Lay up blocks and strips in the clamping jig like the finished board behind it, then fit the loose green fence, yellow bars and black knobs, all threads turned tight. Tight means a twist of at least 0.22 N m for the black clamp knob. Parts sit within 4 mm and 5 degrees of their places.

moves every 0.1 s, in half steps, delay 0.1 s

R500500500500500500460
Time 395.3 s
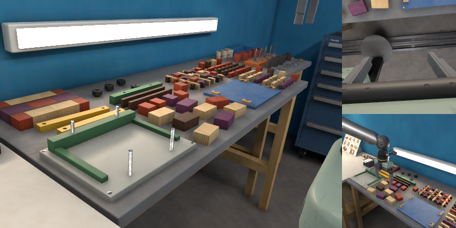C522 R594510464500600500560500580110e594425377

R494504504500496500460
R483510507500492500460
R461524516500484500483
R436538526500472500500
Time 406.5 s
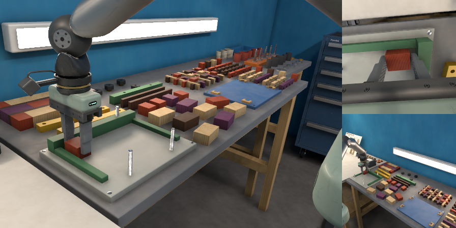C522 R455577387501600500420500560046e532471380

R500478500
R504470500
R513470504
R532478516500498500500
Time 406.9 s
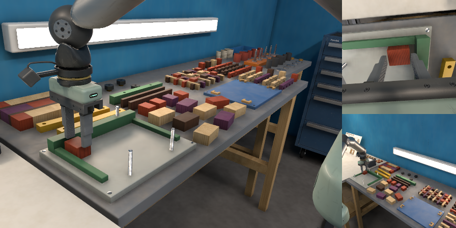C522 R456572387500600500420500560046e533469380

R557490528500496500500
R577498538500496500511
R588500543500496500500
R592500545500496500500
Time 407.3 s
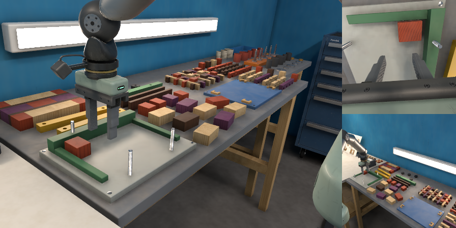C522 R470570394500600500419500558058e540459383

R592500543500496500500
R591500542500496500500
R590498544501494498500
R592498545499494497500e545466518
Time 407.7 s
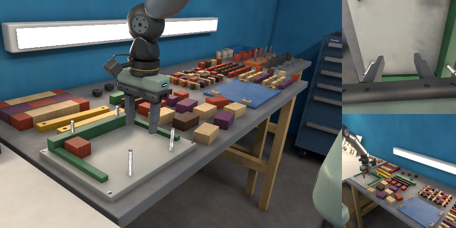C522 R490570404499600500417499555057e551448388

R592500545498496499500
R590500544500496500500
R590500544501496498500
R588500543501496498500
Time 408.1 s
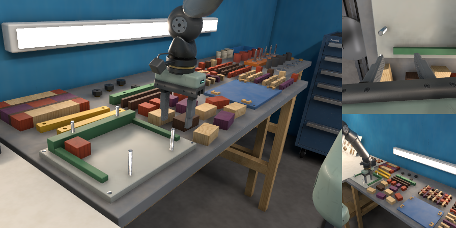C522 R510570414500600500415500552057e561441393

R586500542500496500500
R570504534500496500500
R545508522
R522510511
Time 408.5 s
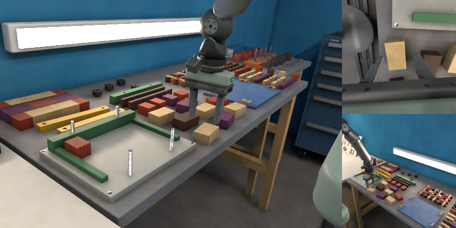C522 R527571422500600500413500550057e571437398

hold
hold
R500500500
hold
R500506500
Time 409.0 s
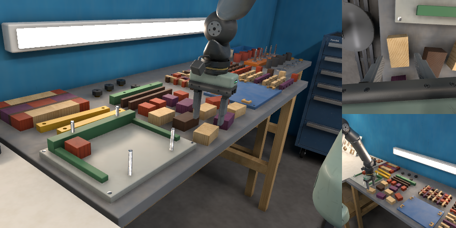C522 R529572423500600500413500550057e571437399

R500516500
R501526498
R501536498
R498536499
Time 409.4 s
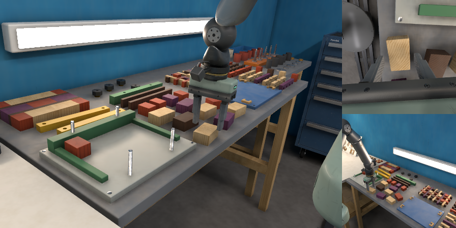C522 R529576423500600500413500550057e569438400

R498524499
R500510500
hold
R500502500
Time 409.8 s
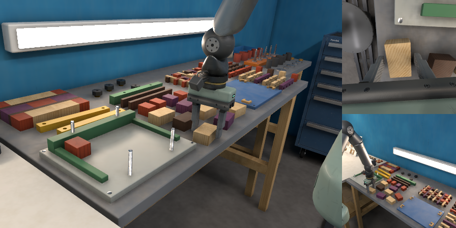C522 R529581423500600500413500550057e565441402

hold
hold
R500498500500500500460
R500498500500500500460
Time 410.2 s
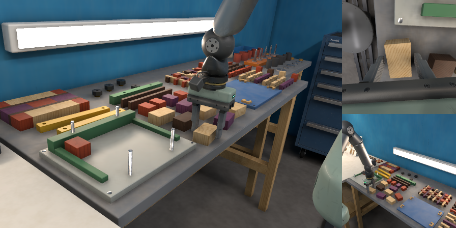C522 R529581423500600500413500550057e565442403

R500500500500500500460
R500502500500500500490
R498492499500500500490
R496478498500500500490
